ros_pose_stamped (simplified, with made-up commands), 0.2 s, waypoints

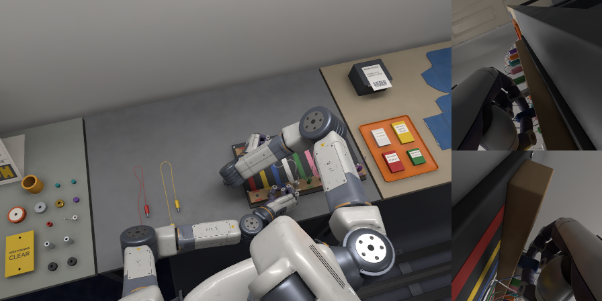R 523 -266 846, -8 -92 -39, 100 -9 1, 2, tips 15 35 105, 18 59 108, 7 45 63, -10 43 56, -22 42 51. L 371 -244 849, 85 -41 -33, 43 90 -3, 1, tips 15 -36 106, 18 -58 108, 7 -45 62, -10 -43 56, -22 -42 51. Base. Camera 44 86 1936, 43 -16 -89, -34 -94 0
right_pose: {position: {x: 0.5233, y: -0.2664, z: 0.8463}, orientation: {x: 0.617, y: 0.560, z: -0.406, w: 0.376}}
right_gripper: {position: 0.0019}
right_thumb: {thumb_x: 0.0145, thumb_y: 0.0351, thumb_z: 0.1051}
right_index: {index_x: 0.0181, index_y: 0.0594, index_z: 0.1082}
right_middle: {middle_x: 0.0068, middle_y: 0.0445, middle_z: 0.0634}
right_ring: {ring_x: -0.0098, ring_y: 0.0426, ring_z: 0.0563}
right_little: {little_x: -0.0221, little_y: 0.0415, little_z: 0.0511}
left_pose: {position: {x: 0.3712, y: -0.2440, z: 0.8486}, orientation: {x: 0.169, y: 0.797, z: -0.141, w: 0.563}}
left_gripper: {position: 0.0007}
left_thumb: {thumb_x: 0.0154, thumb_y: -0.0356, thumb_z: 0.1061}
left_index: {index_x: 0.0183, index_y: -0.0576, index_z: 0.1082}
left_middle: {middle_x: 0.0067, middle_y: -0.0451, middle_z: 0.0621}
left_ring: {ring_x: -0.0102, ring_y: -0.0432, ring_z: 0.0562}
left_little: {little_x: -0.0225, little_y: -0.0423, little_z: 0.0511}
base: {forward: 0.0000, left: 0.0000, turn_left: 0.000}

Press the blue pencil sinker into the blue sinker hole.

right_pose: {position: {x: 0.5228, y: -0.2673, z: 0.8383}, orientation: {x: 0.612, y: 0.565, z: -0.411, w: 0.371}}
right_gripper: {position: 0.0000}
right_thumb: {thumb_x: 0.0145, thumb_y: 0.0341, thumb_z: 0.1051}
right_index: {index_x: 0.0181, index_y: 0.0584, index_z: 0.1082}
right_middle: {middle_x: 0.0068, middle_y: 0.0446, middle_z: 0.0633}
right_ring: {ring_x: -0.0099, ring_y: 0.0429, ring_z: 0.0569}
right_little: {little_x: -0.0217, little_y: 0.0416, little_z: 0.0519}
left_pose: {position: {x: 0.3747, y: -0.2435, z: 0.8404}, orientation: {x: 0.169, y: 0.800, z: -0.137, w: 0.559}}
left_gripper: {position: 0.0000}
left_thumb: {thumb_x: 0.0164, thumb_y: -0.0356, thumb_z: 0.1061}
left_index: {index_x: 0.0183, index_y: -0.0566, index_z: 0.1082}
left_middle: {middle_x: 0.0067, middle_y: -0.0451, middle_z: 0.0628}
left_ring: {ring_x: -0.0104, ring_y: -0.0429, ring_z: 0.0554}
left_little: {little_x: -0.0217, little_y: -0.0421, little_z: 0.0507}
base: {forward: 0.0000, left: -0.0001, turn_left: 0.000}
